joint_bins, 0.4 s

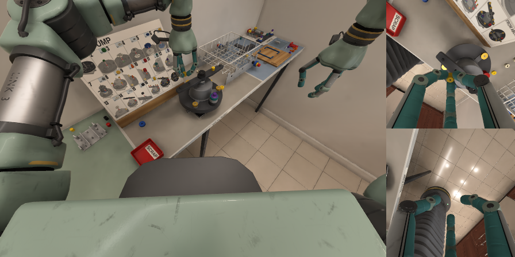R joints 124 67 -112 99 -118 121 -50, 440 -433 250, -1 -2 -100, -77 -63 2, 45, tips 0 -30 146, 26 16 147, -26 15 146. L joints 105 8 -94 69 -113 115 45, 560 11 243, -1 0 -100, 92 39 -1, 11, tips 0 13 146, 12 -7 146, -12 -7 146. Torso joints 397. Base. Camera 96 -6 558, 53 -2 -85, -4 -100 0

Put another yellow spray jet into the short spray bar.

128 128 128 128 128 128 128 81 128 128 128 128 128 128 128 128 128 118 121 126 119 125 120 130 0 128 128 128 128 128 128 128 128 128 128 128 128 128
